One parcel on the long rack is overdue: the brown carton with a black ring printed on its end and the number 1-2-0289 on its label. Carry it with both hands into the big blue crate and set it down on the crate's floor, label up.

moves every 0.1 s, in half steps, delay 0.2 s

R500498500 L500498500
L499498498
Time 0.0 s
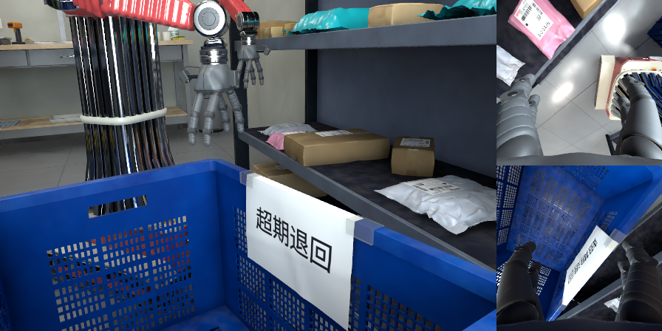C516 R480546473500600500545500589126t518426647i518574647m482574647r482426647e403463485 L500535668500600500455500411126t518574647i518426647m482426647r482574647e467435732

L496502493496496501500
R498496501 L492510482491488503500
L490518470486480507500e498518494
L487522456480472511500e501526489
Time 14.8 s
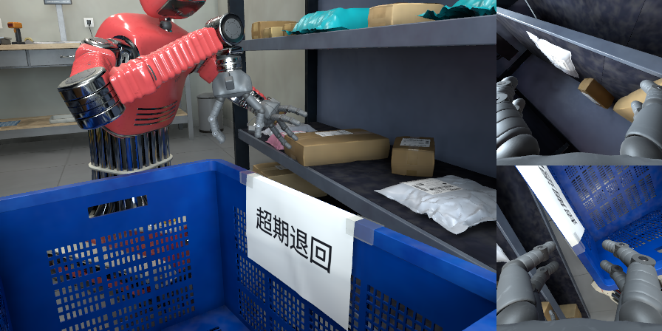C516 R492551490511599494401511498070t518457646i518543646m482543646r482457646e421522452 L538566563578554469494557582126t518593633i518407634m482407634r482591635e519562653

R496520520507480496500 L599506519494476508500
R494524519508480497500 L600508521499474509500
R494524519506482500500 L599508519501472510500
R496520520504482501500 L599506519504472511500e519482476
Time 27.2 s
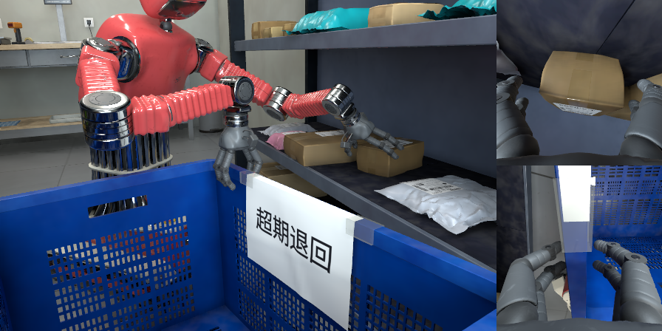C516 R490585507500600500415499447044t518470646i518530646m482530646r482470646e426533457 L599586571560575529443513581126t518590636i518412637m482412638r482588638e527551627

L504514501527496480500t500493503i500511505m500511505r500488505
L504512501526496483500t500498501i500501500m500501500r500499500
L504510501520496485500t500494503i500506503m500506503r500494503
L502510499515498488500t500491504i500512505m500512505r500488505
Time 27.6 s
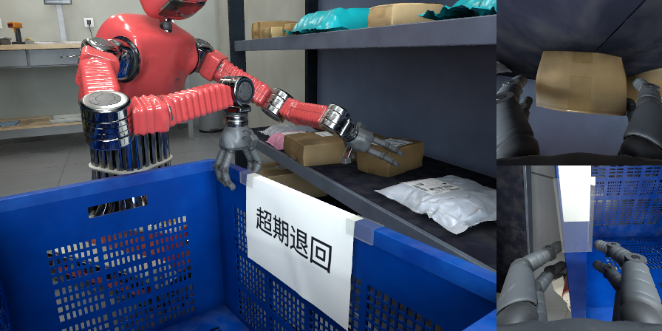C516 R490585507500600500415499447044t518470646i518530646m482530646r482470646e426533457 L600589572568557545442504581126t518584640i518419641m482419641r482580642e525551620

L500508500512500492500t500488505i500518507m500518507r500481507
Lt500505498i500493497m500494497r500506497
Lm500490495r500510496
L500502500i500484493m500488495r500511495
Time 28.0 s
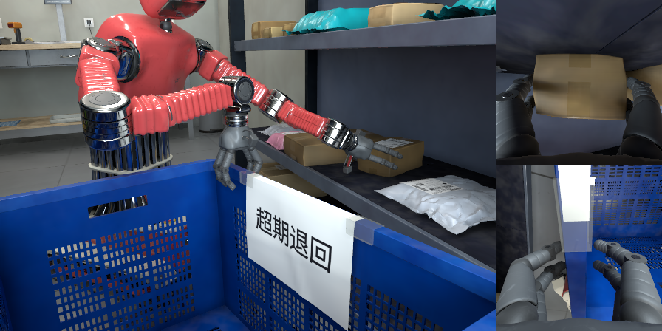C516 R490585507500600499415499447044t518470646i518530646m482530646r482470646e426533457 L601590572572546552441500581126t518574644i518429646m482424644r482577643e522551614

Rt500501500i500499500m500499500r500501500 L500498500t500498501i500501501m500496498r500504498
Rt500504500i500495500m500495500r500505500 Lt500492505i500504503m500503503r500495503
Lt500489506m500506504r500494504
Rt500504500i500495500m500495500r500505500 Lt500494504i500505503m500506504
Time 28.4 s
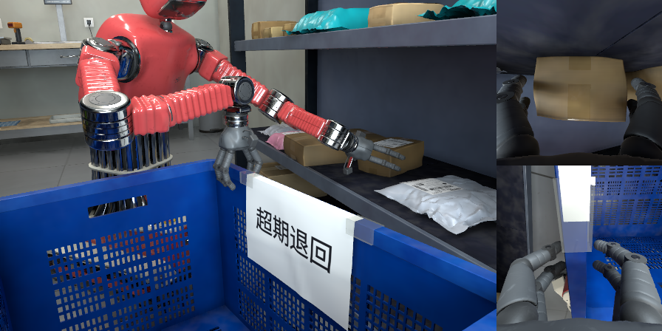C516 R490585507500600500415499447043t518470646i518530646m482530646r482470646e426534457 L601591572572546552441500581126t518583641i518417641m482413639r482587639e522551613

Rt500504500i500495500m500495500r500505500 Lt500498501i500506503m500507504r500501500
Rt500504500i500495500m500495500r500505500 Li500506503m500502501r500501499
Rt500504500i500495500m500495500r500505500 Li500505502
Rt500504500i500495500m500495500r500505500 Lt500499500i500505501
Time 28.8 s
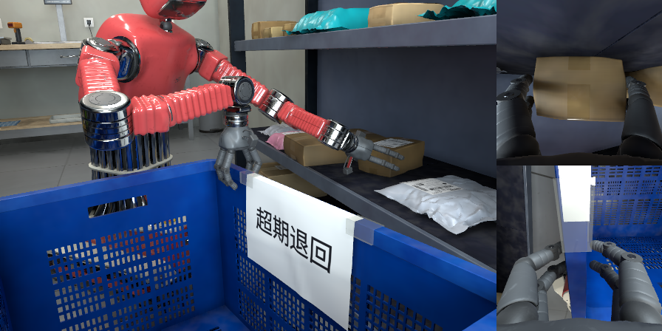C516 R490585507500600500415499447032t518476646i518523646m482523646r482477646e426533457 L601591572572546552441500581126t518575646i518423645m482419643r482584641e522551613

Rt500504500i500495500m500495500r500505500 Lt500499501i500504501
Rt500504500i500495500m500495500r500505500 Lt500499501i500505500
Rt500504500i500495500m500495500r500505500 Lt500499501i500501500
Rt500499500i500495500m500495500r500505500 Lt500499500i500504502m500505503r500496502
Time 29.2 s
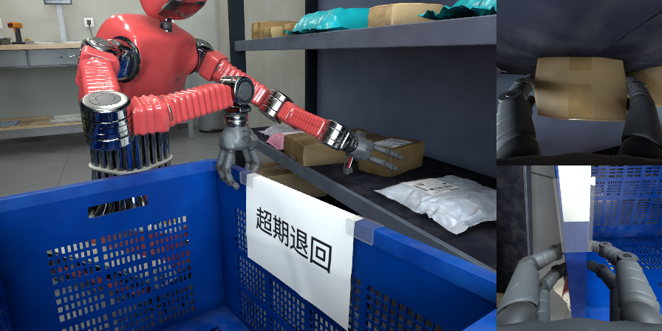C516 R490585507500600500415499447022t518480646i518518646m482518646r482482646e426533457 L601591572572546552441500581126t518575646i518428647m482419643r482584641e522551613

Ri500495500m500495500r500499500 Lt500492502i500514504m500515506r500486506
Ri500495500m500495500r500499500 Lt500486503i500525505m500525507r500477508
Rt500501500i500499499m500499499r500503499 Lt500484504i500528505m500525507r500476508
Rt500508498i500491496m500491496r500513496 Lm500520505r500479507
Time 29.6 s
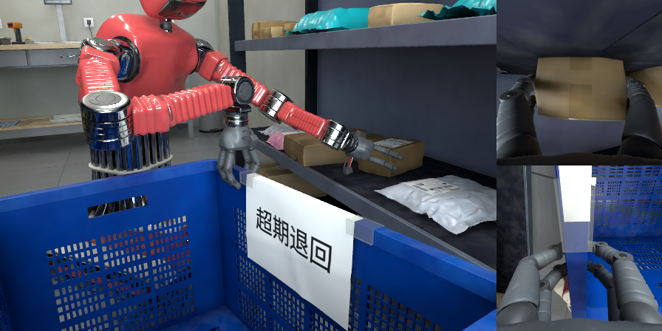C516 R490585507500600499415499447017t518480646i518513647m482513647r482484647e426533457 L601591572572546552441500581125t518573647i518431648m482424645r482580642e522551613

Rt500514496i500483492m500483492r500521492 Lt500486504i500526504m500515505r500482506
Rt500516494i500478489m500478489r500525489 Lt500486504
R501496502i500478489m500478489r500523489 L498496501
R511496507501502497500 L494492500499504504500
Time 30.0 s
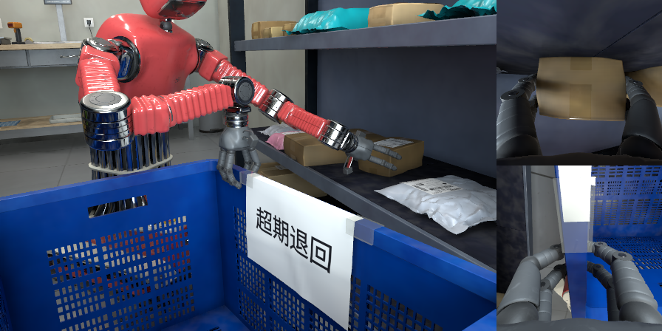C516 R490585507500600499415499447013t518482646i518512646m482512646r482486647e426534457 L601591572572546552441500581121t518571647i518434648m482430646r482576644e522551614

R524494515501504497500 L485486499498508507500t500485503r500485505
R539494527501504497500t500512495i500479490m500479490r500520490 L473488496498516505500
R551494537501504497500i500477489m500476489r500519490 L463494498499522503500e509516556
R557494550502504495500 L453496497500528500500
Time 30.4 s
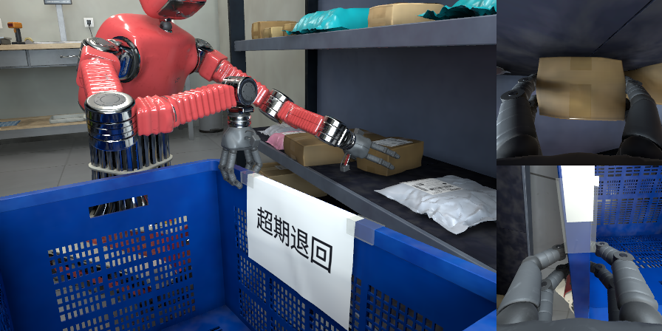C516 R492586508498600499414498449012t518487645i518514646m482515646r482491645e428534457 L599589571573549549445499583121t519571647i518433648m482428646r482575644e523551616

R558494558504506494500 L441496495500532500500
R556494565504506494500 L435498491500532500500
R553494568504506494500 L434498487498532501500
R544494567504504494500 L430496482498534501500
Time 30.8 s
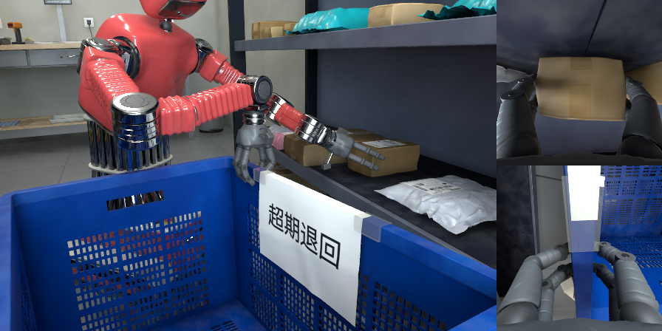C516 R502585514497600498412497453012t518489644i518517647m482517647r482493644e439535463 L588589570581549531464500593121t519570647i518433648m482428646r482575644e524556630

R536494562504502494500i500473488 L427496479500534500500
R529494553504502494500r500516492 L431496477500528500500
R521494543 L440496478498524501500e498504518
R506494523 L454502484499518498500t500485504i500527504m500514504r500486505
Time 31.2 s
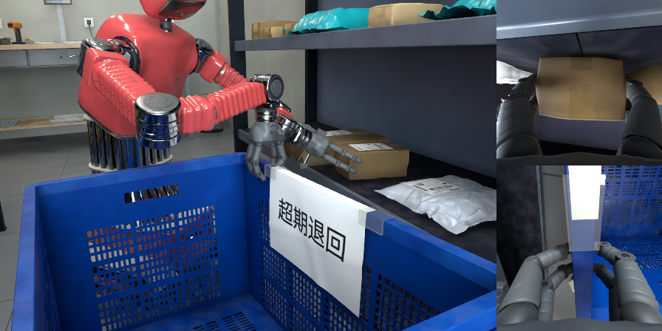C516 R509585523497600497410497457012t519489644i518517647m482517647r482493644e449537470 L573589565587549510488500599121t519570647i518434648m482428646r482575644e523560640

R494494506 L469506490502512495500
R492496503i500474489r500517491 L484504495501506496500
Rt500511495i500477490m500477490 L495498498
Ri500479491m500479491r500520490
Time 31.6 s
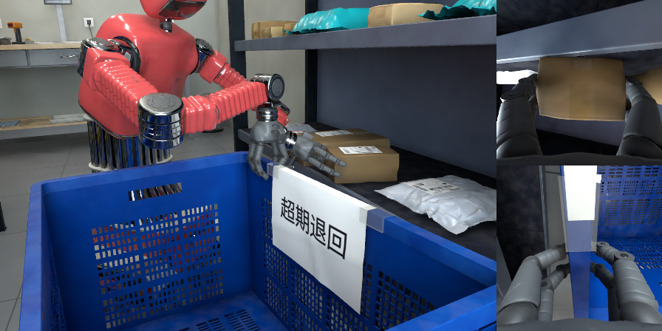C516 R510585525499600499410499457012t518486645i518514646m482514646r482489645e450537471 L564590561589546500500500600121t519571647i518434648m482429646r482575644e522561643

hold
R499496503t500509496i500484493m500484493r500516492 Lt500486504i500524504m500510503r500489504
R498498501t500503499i500494498m500494498r500506498 Lt500489503i500520504m500506502r500493503
R497500499498500501500t500499500i500500501m500501500r500500501 Lt500491503i500517503m500503501r500496502
Ri500501500r500499500 Lt500492502i500515503m500502501r500498501
Rm500501500 Lt500493502i500514503m500502501r500498501
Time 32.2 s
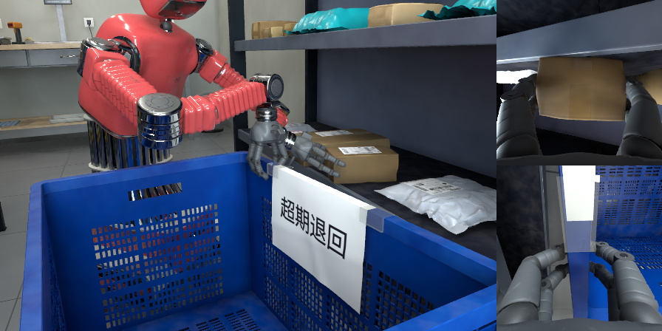C516 R509585525499600499410499457013t518485645i518514646m482514647r482489645e449537471 L564590561589546500500500600122t519571647i518433648m482428646r482575643e521561643

Rt500499500i500501499m500501500r500500499 Lt500494502i500513503m500502501r500498501
Rt500497500i500503500m500503500r500498500 Li500512503m500502501
Rt500492500i500509500m500508500r500491500 Lt500494502r500498501
R500492500t500489501i500511500m500511500r500484500 Li500511503m500501501
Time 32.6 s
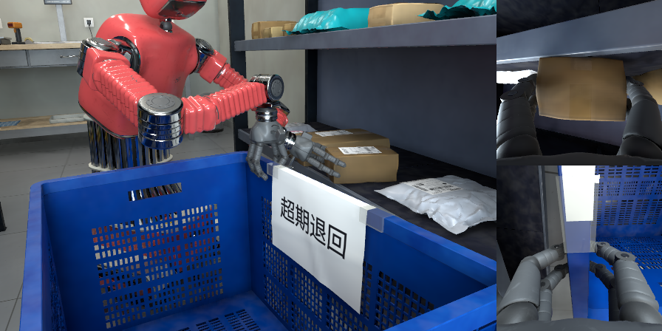C516 R509586525499600498410498457016t518483645i518516646m482516647r482487646e450537471 L564591561589546500500500600123t518572647i518433648m482426645r482579642e521561643

R500472500t500487501i500513500m500513500r500484501 Lt500494502
R500446500t500487501i500512500m500513500r500486501e509456489 Lr500498502
R499416498t500487501i500512500m500512500r500488501e514420480 Li500511503
R502400495501498497500t500488500i500512500m500512500r500488500e515408482
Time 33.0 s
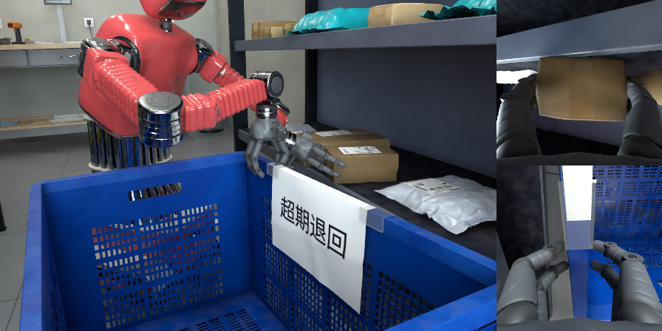C516 R509582525499600499410498457041t518471646i518528647m482528647r482472646e450536471 L564591561589546500500500600124t518572646i518433648m482425645r482579642e521561643

R519428500502488493500t500488500i500512500m500512500r500488500e510440492 Li500510502
R541466507504476486500t500489500i500512500m500512500r500488500
R561484513505466479500t500489500i500512500m500512500r500488500
R575484516505458473500t500489500i500512500m500512500r500488500
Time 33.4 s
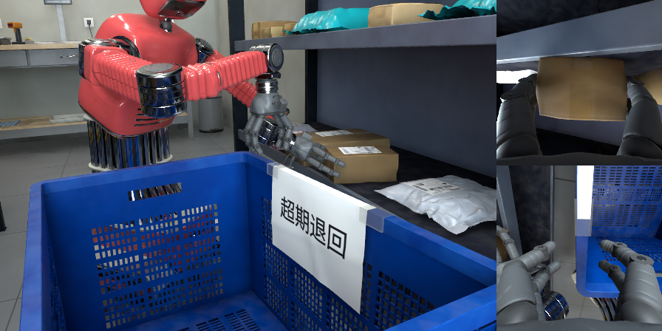C516 R512566524503600499413502451070t518455647i518541647m482542647r482458647e453520468 L564590561589546500500500600124t518573646i518433648m482425645r482582642e521561643

R582482518502454470500t500489500i500512500m500512500r500488500
R581484519500454470500t500488500i500512500m500512500r500488500
R581490521495454472500t500489500i500512500m500512500r500488500
R582496524491452474500t500488500i500512500m500512500r500488500
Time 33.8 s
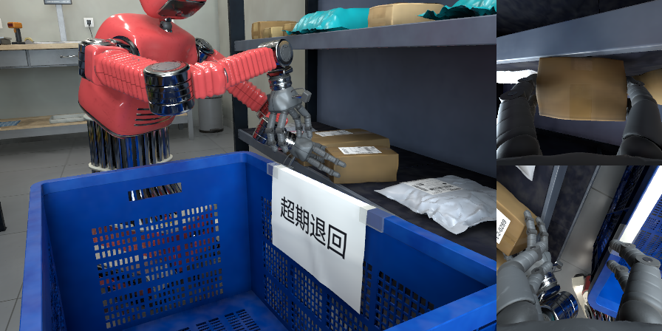C516 R529563528521598506434519427098t518442647i518556647m482556647r482444647e456520470 L564591561589546500500500600124t518573646i518433648m482425645r482582642e521561643

R577504528486452477500t500491500i500512500m500511500r500488500
R576510531480452479500t500494500i500509500m500508500
R573514534476452481500
R569516533475454483500i500501500m500502500r500499500
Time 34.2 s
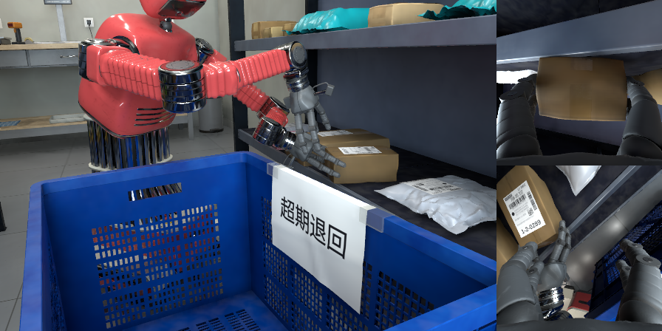C516 R545563533534594509464522409125t518428647i518569647m482569647r482430647e462519476 L564591561589546500500500600124t518573646i518433648m482425645r482582642e521561643

R559514530476460487500
R544510523482470489500
R531506517487478492500
R520502510492486494500
